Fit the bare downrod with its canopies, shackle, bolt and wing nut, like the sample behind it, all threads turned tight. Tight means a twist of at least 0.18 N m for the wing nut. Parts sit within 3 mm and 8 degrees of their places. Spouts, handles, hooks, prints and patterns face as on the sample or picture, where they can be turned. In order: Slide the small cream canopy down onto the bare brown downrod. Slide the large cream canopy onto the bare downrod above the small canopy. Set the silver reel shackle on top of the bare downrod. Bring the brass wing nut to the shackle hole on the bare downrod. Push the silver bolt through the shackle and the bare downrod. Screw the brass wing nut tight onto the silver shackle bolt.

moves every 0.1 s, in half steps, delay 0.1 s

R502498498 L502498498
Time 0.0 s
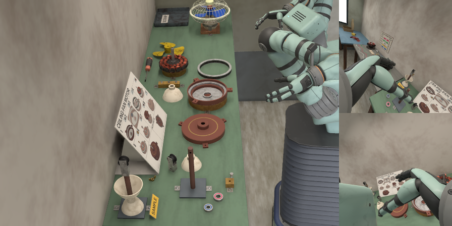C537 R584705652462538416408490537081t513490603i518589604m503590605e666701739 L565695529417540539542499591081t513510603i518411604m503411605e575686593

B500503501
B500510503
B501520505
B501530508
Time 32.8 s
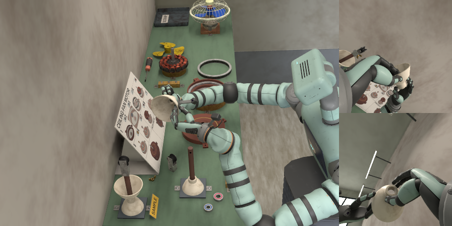C537 R483716551512476404461409518040t512513604i518566606m504566606e543764629 L490712534473469591595477520000t514465604i518456606m505455605e551774456

Rt500499500
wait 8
R505496507 L501496494498498500500
R507496521 L498496482496498503500
R509492537505504493500 L496496474489496506500
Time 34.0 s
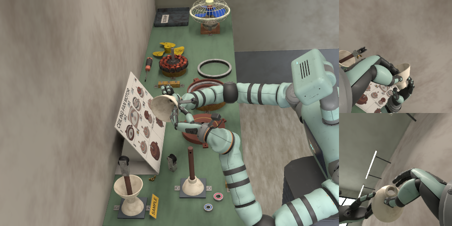C537 R484716552512476404461409518043t512512604i518567606m504567606e544764630 L489712533472470591595478521000t514465604i518456606m505455605e551773455

R513484553512512482500 L496496470477490509500
R519472560514516474500 L500496474469486512500
R518466558514516470500 L507498479467486513500
R517464548514516470500 L512502484467488511500
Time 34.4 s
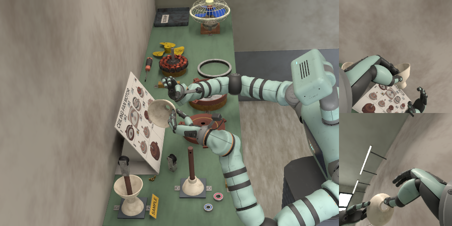C537 R486712564500483401449415514043t512512604i518567606m504567606e554758646 L488713527467485593594489532000t514465604i518456606m505455605e552768448

R514464540516518471500 L515504490465490509500
R513468535516518471500 L518506496465490509500
R514472528514518472500 L522506501465490511500
R514484524514518472500 L527508506465490509500
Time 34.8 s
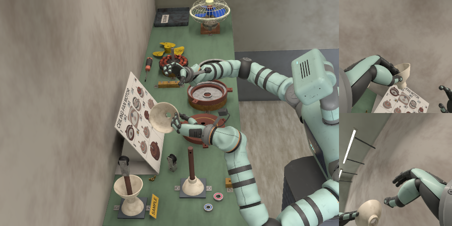C537 R487706573485496401433427513043t512512604i518567606m504567606e566746655 L491715526460507591591506540000t514465604i518456606m505455605e552763444

R513494520514518472500 L530508510465490509500t504470483m499510494e499468492
R512506516514520472500 L530510512465492507500
R510522511514520470500 L530512514465492507500
R507538507514520470500 L531514516464492505500
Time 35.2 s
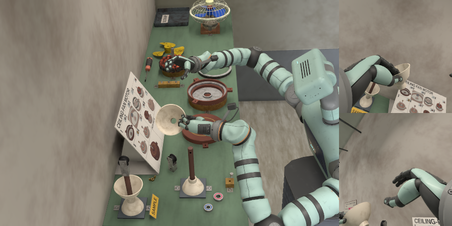C537 R489707578471511405420442517043t512512604i518567606m504567606e574740660 L497719528452527583587523543000t514465604i518456606m503456604e552756444

R507552505514520472500 L531516518464494505500m501509496
R508566503514520472500 L531518518464494505500
R508580499514520472500 L531520518464494503500
R505592495514520472500 L529522518464494503500
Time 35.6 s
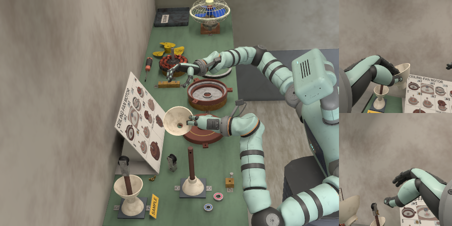C537 R490721580462528412412459525043t512512604i518567606m504567606e577741661 L503724532446547570584538539000t513465604i518456606m504455605e550750447

R501598494514520472500e490518497 L525526517464496503500
R499602492513518474500 L522530513462496501500
R501602490511518476500 L520532511462496499500e493476521
R501602490511518476500 L518534512464498499500e495480519
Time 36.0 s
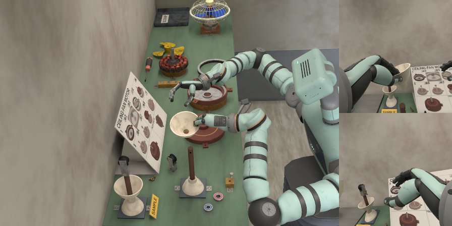C537 R489744579457544421410474535043t512512604i518567606m504567606e575747661 L507732535443563552582550529000t513465604i518456606m504455605e548745451

R498602488513518478500 L514536510464498499500e494486517
R496602486513518478500 L509532505472498500500
R496600484511518476500 L506522501m500510494
R493598481511518476500 L504508499
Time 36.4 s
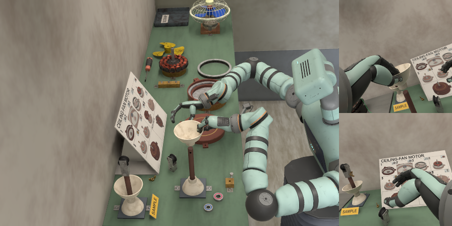C537 R488768577456558431412486546043t512512604i518567606m504567606e568759656 L509740536442574535582555518000t513465604i518456606m504455605e547744454

R491596479513520476500
R489584479513520476500e455544454 L504498497500500500500i498522487m502508495
R489566477511518478500e455534452
R491544481508514485500e466526460
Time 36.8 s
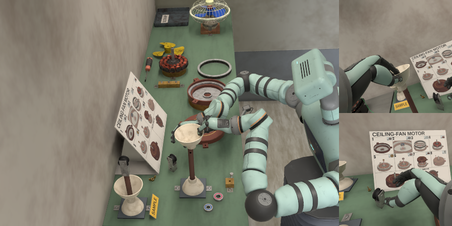C537 R485789573458571443418498557043t512512604i518567606m504567606e559769647 L509741536443574535582555518000t513465604i518456605m501456604e547744454

R494522489
R497506494
L504496499
hold
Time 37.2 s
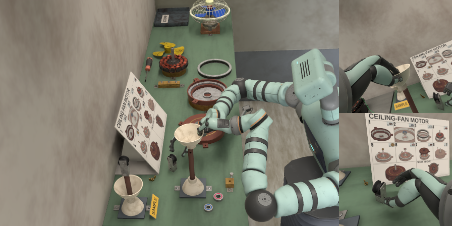C537 R484794571459574447421500561043t512512604i518567606m504567606e557771644 L509741536443574535582555518000t513465604i518456605m501456604e547744454

hold
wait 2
L504498499500500502500
L504502501501500506500
L504506501501500510500t503470483m503509495
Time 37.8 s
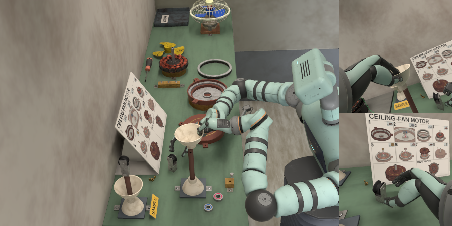C537 R484794571459574447421500561043t512512604i518567606m504567606e557771645 L509741537442573535581556518000t513465604i518456605m501456604e547745454

L502506500501500510500
L502506500501500506500
L504508499
L504508497
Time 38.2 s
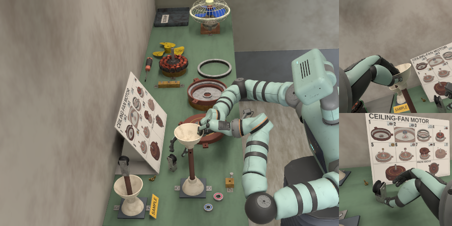C537 R484794571459574447421500561043t512512604i518567606m504567606e557771645 L509743537438570536578560518000t513465604i518456605m506455605e547747454

L502508498
L502506498
L504506499i498522488m498510494
L500508498
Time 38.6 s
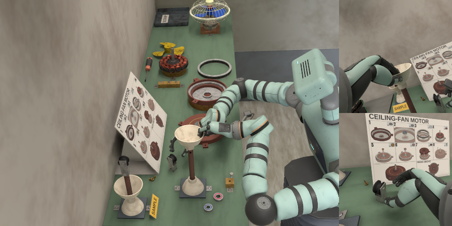C537 R484794571459574447421500561043t512512604i518567606m504567606e557771644 L509745537438570536578560519000t513465604i518457605m505455605e547749454

L498506498
L500498498
L498498498m503509496
L498498498
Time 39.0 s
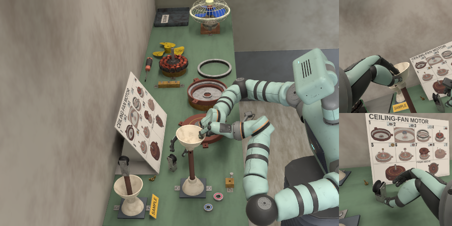C537 R484794571459574447421500561043t512512604i518567606m504567606e557771644 L510745537438570536578560518000t513465604i517456605m501455604e547749454

hold
hold
Lm502510494
L498498498
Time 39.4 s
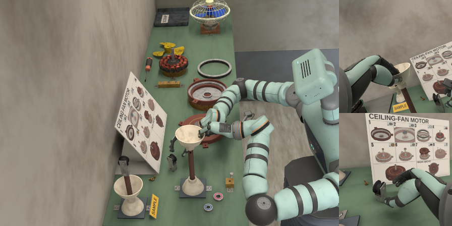C537 R484794571459574447421500561043t512512604i518567606m504567606e557771644 L510745537438570536578560519000t513465604i517456605m502455605e547749454

L498490498
L498482498
L500478498498500502500
L502480498
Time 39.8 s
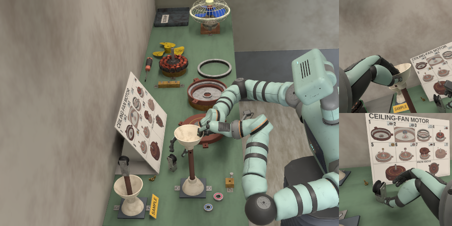C537 R484794571459574447421500561043t512512604i518567606m504567606e557771644 L509743537438570536578560518000t513465604i517456605m505455605e547747454

hold
hold
L502496498
hold
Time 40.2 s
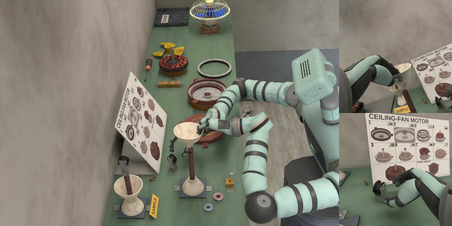C537 R484794571459574447421500561043t512512604i518567606m504567606e557771645 L508741537437570535578561518000t513465604i517456605m505455605e547747454

hold
L504496499
L504498497504500497500
L503502495507500495500
L503504494507500495500
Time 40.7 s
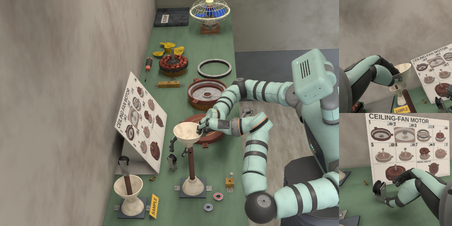C537 R484794571459574447421500561043t512512604i518567606m504567606e557771645 L508741537438570537578559519000t513465604i517456605m505455605e547747454

L503506494507500493500
L503508495505500495500
L504508497
L504508499
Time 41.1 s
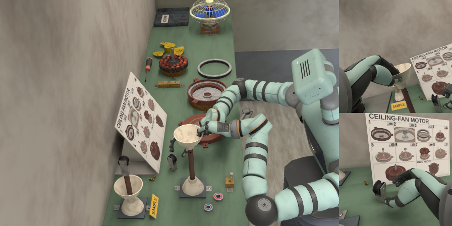C537 R484794571459574447421500561043t512512604i518567606m504567606e557771645 L509744536441570540581555522000t513465604i517456605m505455605e548749453

L504508499
L502508498
L500508498
L500506498t505470483m499512493
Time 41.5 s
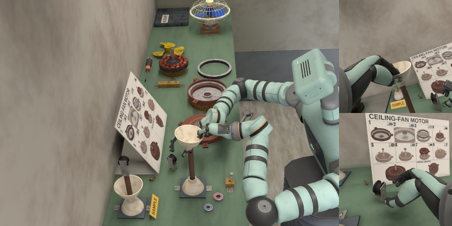C537 R484794571459574447421500561043t512512604i518567606m504567606e557771644 L509746536441570540580555522000t512465604i517457605m505454605e548751453

hold
hold
L504512499
L502530500e503516494
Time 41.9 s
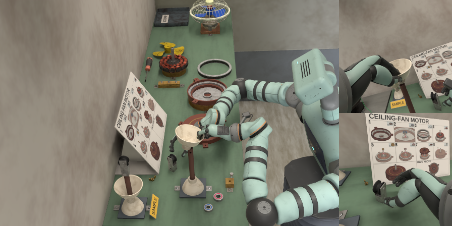C537 R484794571459574447421500561043t512512604i518567606m504567606e557771644 L509747536441570540580555522000t512465604i517458605m506455605e548752452

L502552498e505530491
L502572498t507469483i498518490m498514493e507544491
L502582500t510469483m497518491e509550491
L502594498t510470483i498519489m496518492e513552490
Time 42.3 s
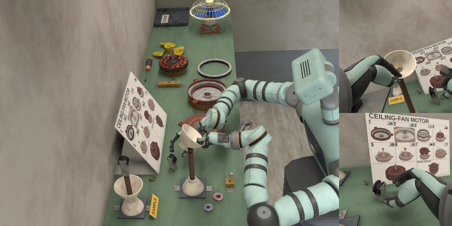C537 R484794571459574447421500561043t512512604i518567606m504567606e557771645 L509757536439568540579558522000t506464603i518458605m508445608e549759451

L494612497e513554492
L489500495500500498500t513473487i498516491m494525493e500498500
L484438488i500503498e494468503
Lt522468487
